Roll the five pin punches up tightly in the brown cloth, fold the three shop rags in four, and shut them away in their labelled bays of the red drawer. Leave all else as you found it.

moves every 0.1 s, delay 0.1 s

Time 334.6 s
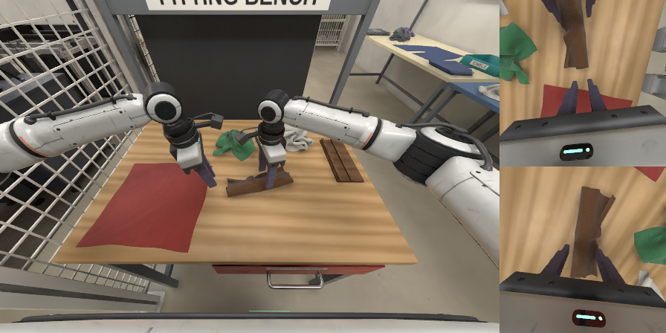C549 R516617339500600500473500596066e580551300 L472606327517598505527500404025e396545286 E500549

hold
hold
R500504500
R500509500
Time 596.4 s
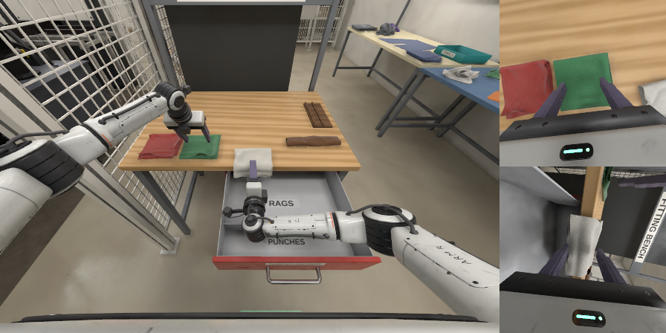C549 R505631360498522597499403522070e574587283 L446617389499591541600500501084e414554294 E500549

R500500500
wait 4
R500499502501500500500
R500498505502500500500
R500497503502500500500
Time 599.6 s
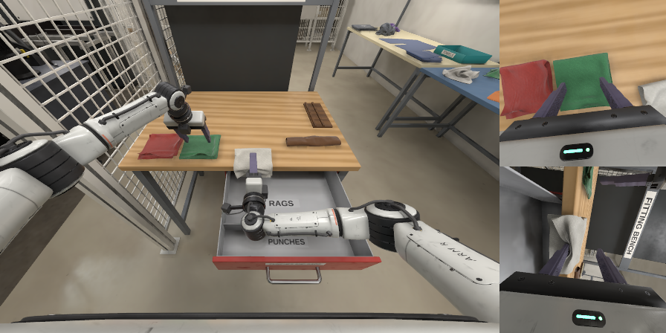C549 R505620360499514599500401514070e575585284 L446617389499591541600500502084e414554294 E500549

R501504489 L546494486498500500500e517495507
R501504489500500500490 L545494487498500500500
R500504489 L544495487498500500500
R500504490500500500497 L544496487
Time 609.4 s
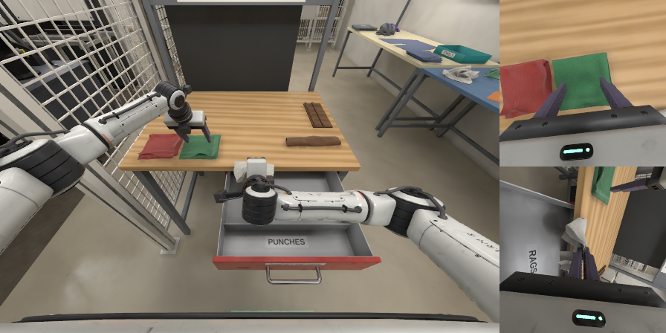C549 R506609343498557582499418557005e582578288 L446617389500592540600499501084e414554294 E500549

hold
L500500500
hold
hold
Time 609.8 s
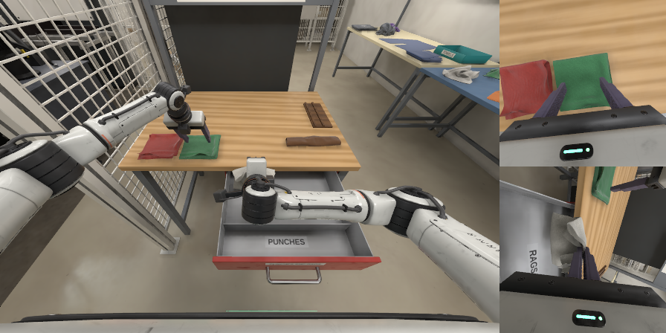C549 R506609343498557582499418557005e581578288 L446617389500591541600500501084e414554294 E500549

hold
hold
hold
hold
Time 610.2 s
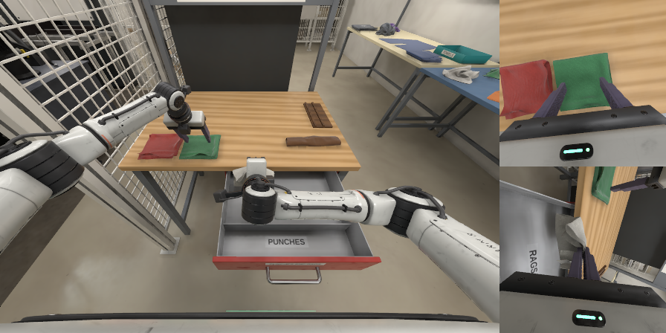C549 R506610343498557582499418557005e581578288 L446617389500591541600500501084e413554294 E500549

hold
hold
hold
hold
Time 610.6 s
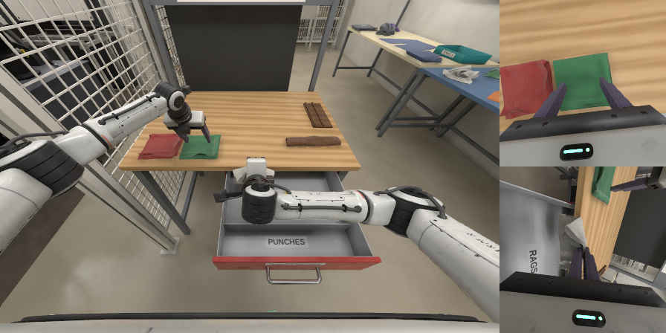C549 R505610343498557582499418557005e581578288 L446617389500591541600500501084e413554294 E500549

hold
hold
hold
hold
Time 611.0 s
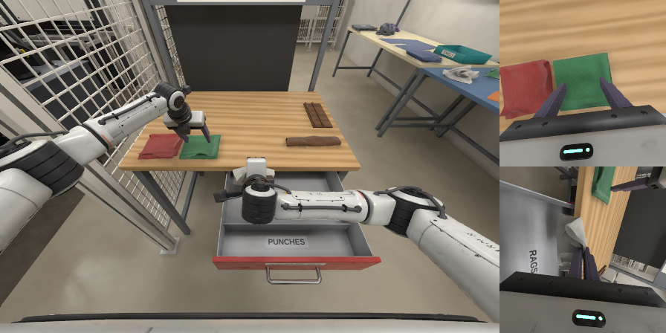C549 R505610343498557582499418557005e581578288 L446617389500591541600500501084e414554294 E500549

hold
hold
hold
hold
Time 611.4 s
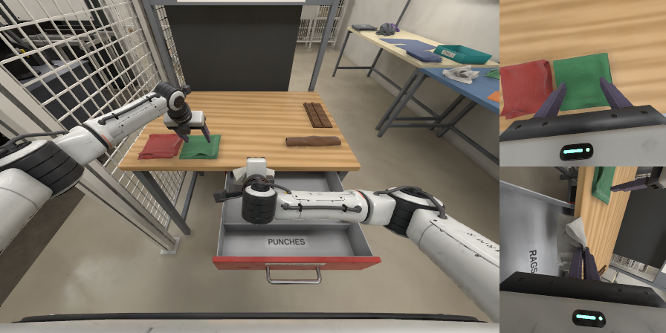C549 R505610343498557582499418557005e581578288 L446617389500591541600500501084e414554294 E500549

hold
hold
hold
R517501501499500500500 L500503501
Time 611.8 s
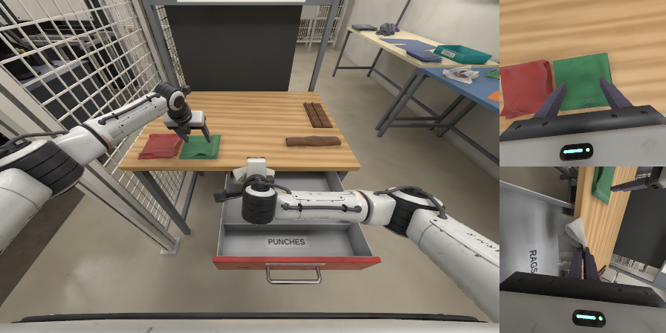C549 R506610343498557582499418557005e581578288 L446617389500591541600500501084e414554294 E500549

R534502502498500500500 L500506502
R541503503498500500500e540489490 L501507502
R540503503 L500507502
R539503504498500500500 L499507502
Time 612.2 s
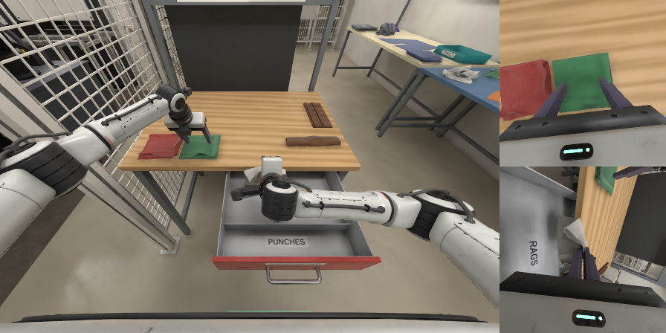C549 R517610344499559581499419559005e593576285 L446619389500591540600500501084e414555294 E500549

R539503503 L500507502
R540503503498500499500 L501507502
R539504503 L500507501
R537506505499500500500 L500505501
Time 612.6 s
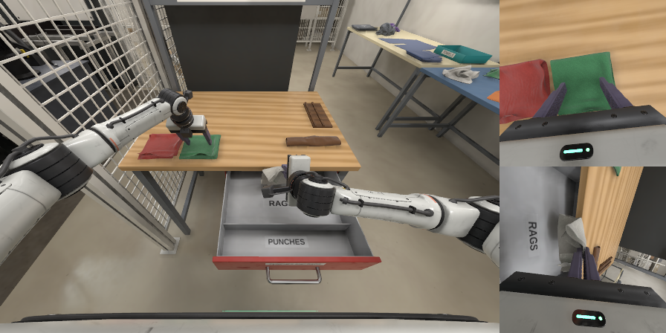C549 R535612346499561579499421561005e609571278 L446622390500591540600500501084e416556294 E500549

R535511505 L500504501
R535513506499501500500 L500504500
R535513506498500500500 L500504500
R535512506 L500503500
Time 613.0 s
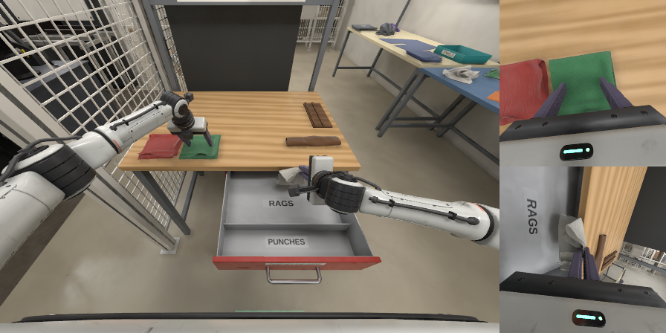C549 R551616348499562578499422562005e621566268 L446624391500591541600500501084e417557294 E500549

R536512505499500500500e516486482 L500503500
R535513505e515486483 L500504500
R533513506499500500500 L500504500
R520516506 L503502499
